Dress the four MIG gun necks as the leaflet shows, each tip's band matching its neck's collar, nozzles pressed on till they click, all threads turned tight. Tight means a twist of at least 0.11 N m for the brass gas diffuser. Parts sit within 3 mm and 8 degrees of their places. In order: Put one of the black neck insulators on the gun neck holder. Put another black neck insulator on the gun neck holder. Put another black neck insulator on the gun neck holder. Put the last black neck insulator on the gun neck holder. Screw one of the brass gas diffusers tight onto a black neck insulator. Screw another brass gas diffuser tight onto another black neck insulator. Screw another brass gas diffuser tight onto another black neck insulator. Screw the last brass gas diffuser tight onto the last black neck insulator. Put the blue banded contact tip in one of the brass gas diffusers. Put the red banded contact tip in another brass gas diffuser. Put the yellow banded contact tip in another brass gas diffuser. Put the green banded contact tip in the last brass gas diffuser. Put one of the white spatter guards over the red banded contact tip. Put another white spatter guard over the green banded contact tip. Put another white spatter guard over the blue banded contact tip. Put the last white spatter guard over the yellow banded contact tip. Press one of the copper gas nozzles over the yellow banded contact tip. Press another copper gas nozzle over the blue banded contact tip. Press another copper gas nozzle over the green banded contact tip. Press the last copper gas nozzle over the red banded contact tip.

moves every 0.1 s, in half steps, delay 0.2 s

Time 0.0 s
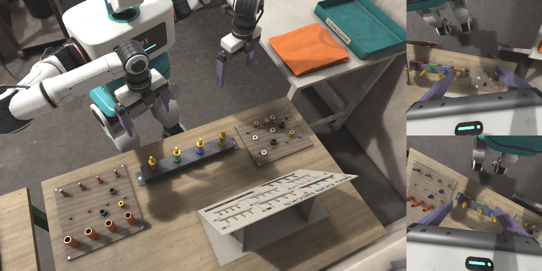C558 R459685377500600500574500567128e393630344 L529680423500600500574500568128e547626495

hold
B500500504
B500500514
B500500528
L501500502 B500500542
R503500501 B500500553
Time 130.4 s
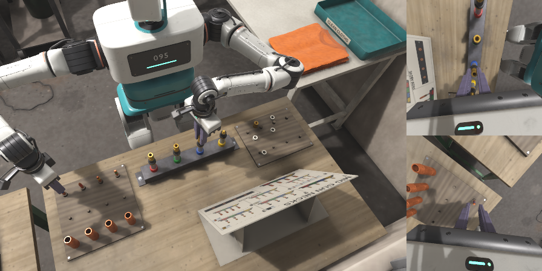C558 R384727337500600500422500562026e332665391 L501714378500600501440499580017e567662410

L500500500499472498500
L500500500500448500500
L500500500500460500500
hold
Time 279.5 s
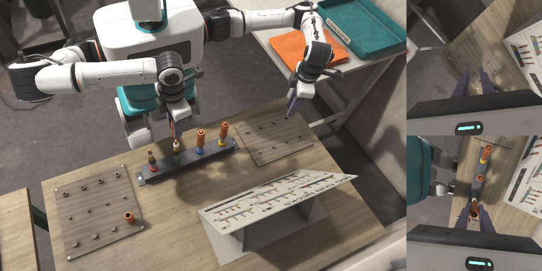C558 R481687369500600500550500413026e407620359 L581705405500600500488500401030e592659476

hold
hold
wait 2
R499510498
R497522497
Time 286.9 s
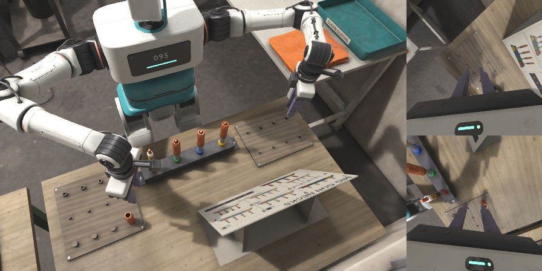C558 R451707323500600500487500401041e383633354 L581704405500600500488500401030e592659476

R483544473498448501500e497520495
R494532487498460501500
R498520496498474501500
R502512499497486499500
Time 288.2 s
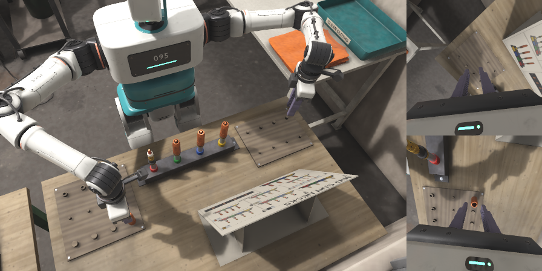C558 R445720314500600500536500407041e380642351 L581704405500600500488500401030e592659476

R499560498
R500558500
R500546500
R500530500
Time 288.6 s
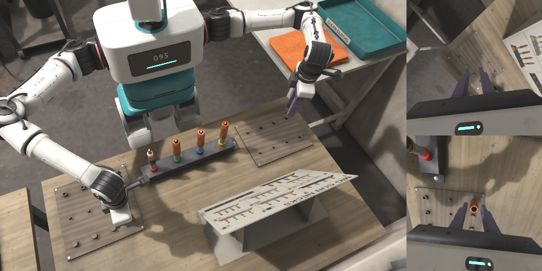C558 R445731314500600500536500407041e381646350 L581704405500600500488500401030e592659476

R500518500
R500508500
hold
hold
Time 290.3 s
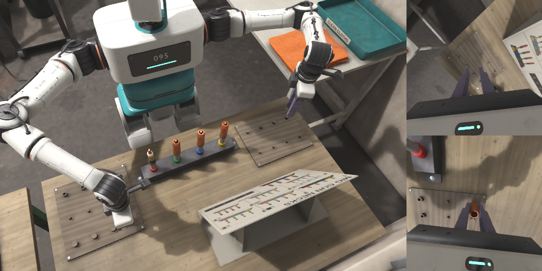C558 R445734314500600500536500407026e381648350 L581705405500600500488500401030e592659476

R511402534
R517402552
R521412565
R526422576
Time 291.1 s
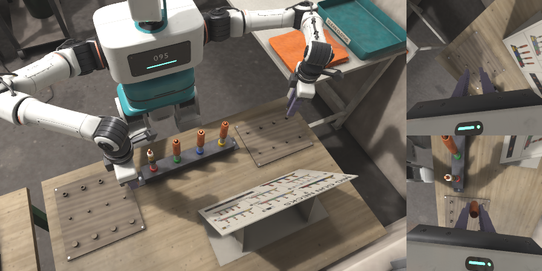C558 R452698334500600499536499407026e380630356 L581704405500600500488500401030e592659476

R528454580
R524474566
R516492550
R508506527
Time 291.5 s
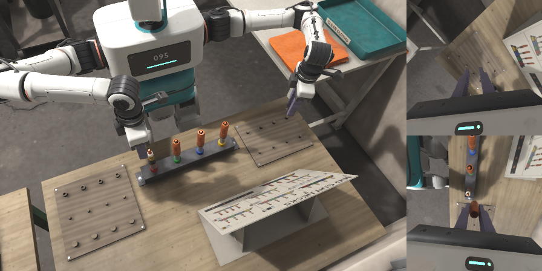C558 R458686353500600499536499407026e383622360 L581705405500600500488500401030e592659476

R504512509e501498502
R501512502e500498500
R500506500
hold
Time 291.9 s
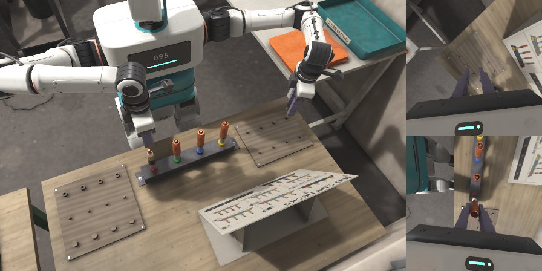C558 R460687360500600500536500407026e385620361 L581705405500600500488500401030e592659476

hold
hold
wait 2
R499510498
R498522496
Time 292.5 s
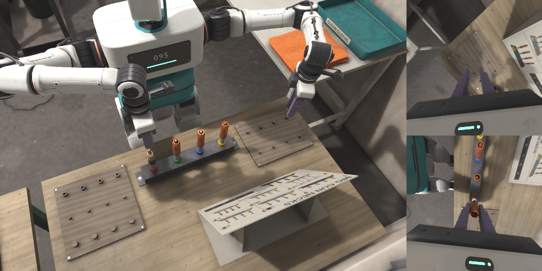C558 R460687360500600500536500407026e385620360 L581705405500600500488500401030e592659476

R497526497
R499524498
R500522500
R500520500
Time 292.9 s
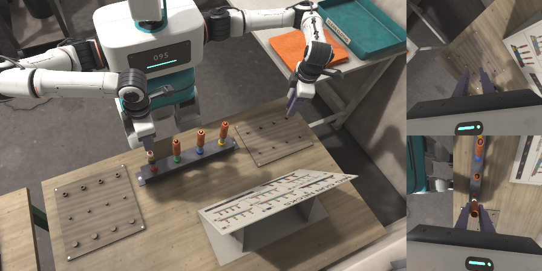C558 R460691359500600500536500407026e385622359 L581705405500600500488500401030e592659476

R500518500
R500522500
R500526500
R500530500
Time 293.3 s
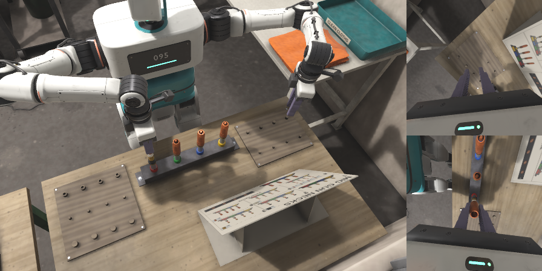C558 R460696359500600500536500407026e385624358 L581704405500600500488500401030e592659476

R500528500
R500522500e500502500
R500516500
R500508500
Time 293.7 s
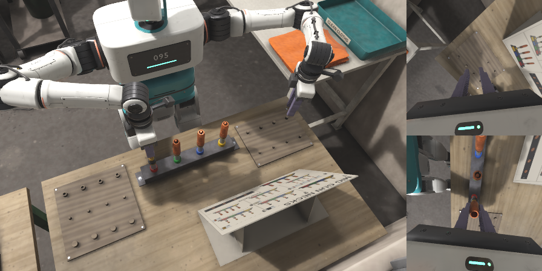C558 R460702359500600500536500407026e386626357 L581705405500600500488500401030e592659476

R500504500
hold
hold
hold
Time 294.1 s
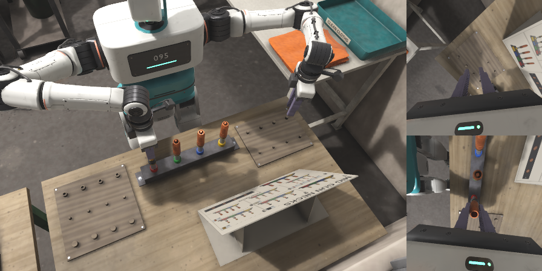C558 R460705359500600500536500407026e386626357 L581704405500600500488500401030e592659476

R500506500
R500514500500502500500
R500520500500508500500
R500520500500520500500
R500518500500550500500
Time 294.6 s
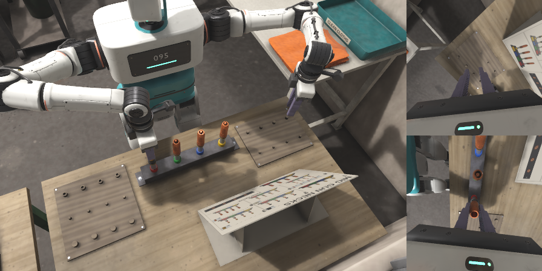C558 R460706359500600500536500407026e386627356 L581704405500600500488500401030e592659476

R500514500499578498500
R501510502499594498500e505478511
R500510500500604500500e509474514
R500512500500608500500e511474515
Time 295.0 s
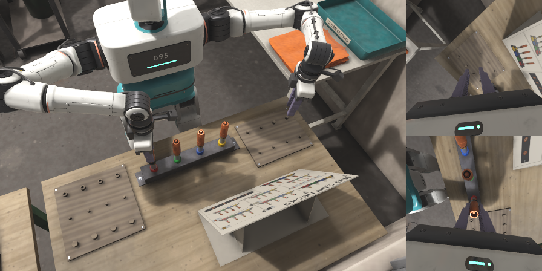C558 R460710359500600500501500400026e387626356 L581704405500600500488500401030e592659476

R500506500500606500500e509474516
R500502500500592500500
R500502500500574500500
R500502500500544500500
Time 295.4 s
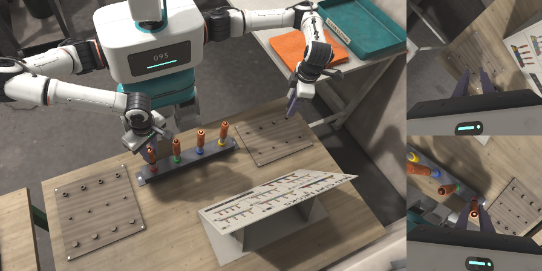C558 R460711359500600500430500429026e389621360 L581705405500600500488500401030e592659476

hold
hold
hold
R500512500
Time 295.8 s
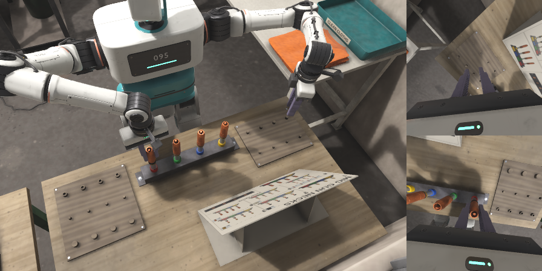C558 R460711360500600500410500457026e389618361 L581704405500600500488500401030e592659476

R500524500
R500534500
R499536498
R499528498
R499530498
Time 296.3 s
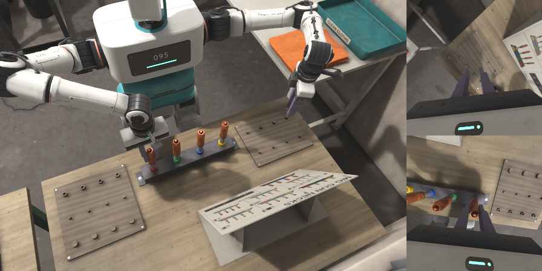C558 R460714360500600500410500457026e390619360 L581704406500600500488500401030e592659476

hold
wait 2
R499516498
R499504498
R499500498
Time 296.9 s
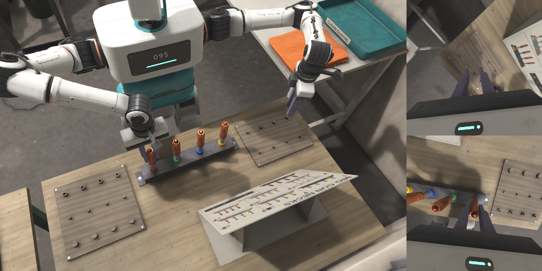C558 R460714360500600499409500457026e390619360 L581704406500600500488500401030e591659476

R499498498
hold
hold
R499498498500500500520
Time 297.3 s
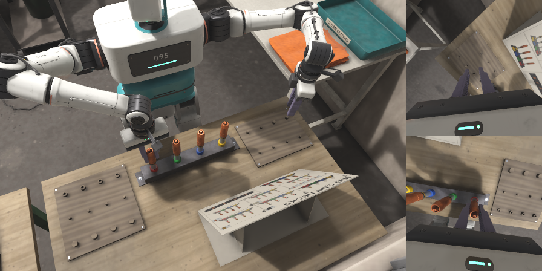C558 R460714360500600500410500457026e390620360 L581704405500600500488500401030e592659476

hold
hold
hold
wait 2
R500496500
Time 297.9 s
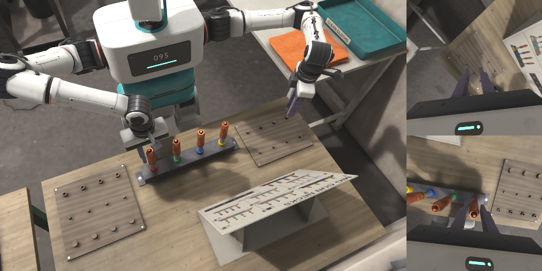C558 R460714359500600500410500457046e390619360 L581704405500600500488500401030e592659476

R500484500
R500470500e497484512
R501450502
R497436499
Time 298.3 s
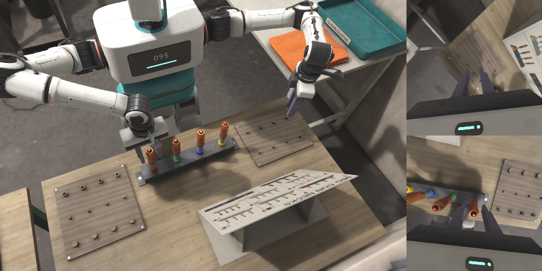C558 R460712359500600500410500457046e389619361 L581704405500600500488500401030e592659476

R481430487
R461434474
R441452463
R428472454
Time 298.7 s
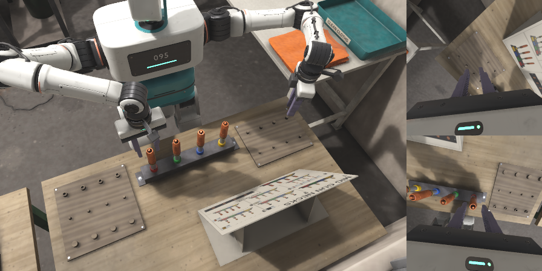C558 R458699358500600500410500457046e385615365 L581705405500600500488500401030e592659476

R421482448
R424488449e443522515
R439494458
R456502472
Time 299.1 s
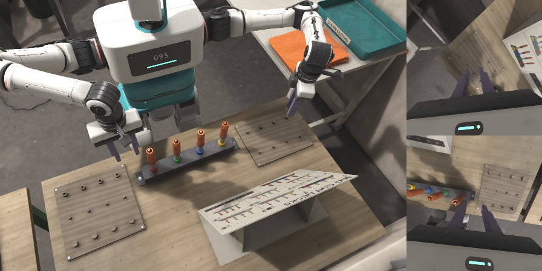C558 R444691349501600500410501457046e370620367 L581704405500600500488500401030e592659476

R475508483
R487510491
R497508497
hold
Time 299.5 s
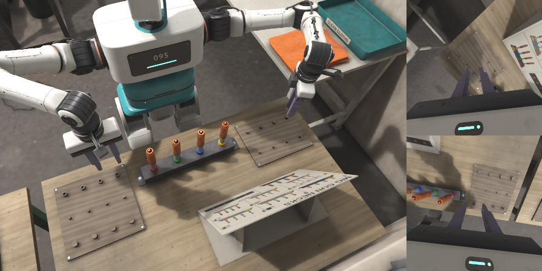C558 R433691342501600500410501457046e363623369 L581704405500600500488500401030e592659476

hold
hold
hold
hold
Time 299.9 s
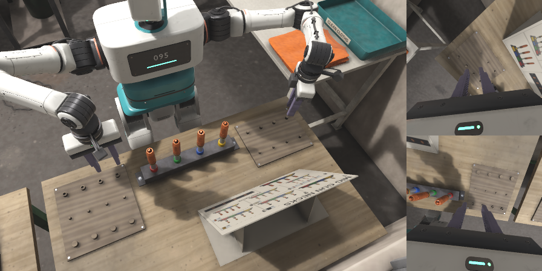C558 R433692342500600500410500457046e363624369 L581704405500600500488500401030e591659476

hold
hold
hold
hold
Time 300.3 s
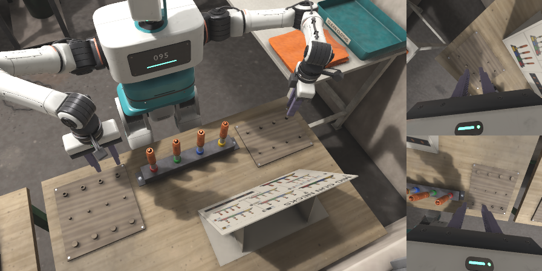C558 R433692342500600500410500457046e363624369 L581704405500600500488500401030e592659476

hold
hold
hold
hold
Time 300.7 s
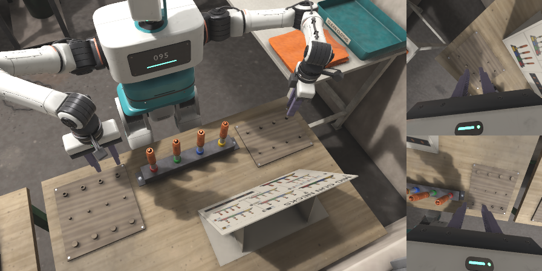C558 R433692342500600500410500457046e363624369 L581704405500600500488500401030e592659476

done
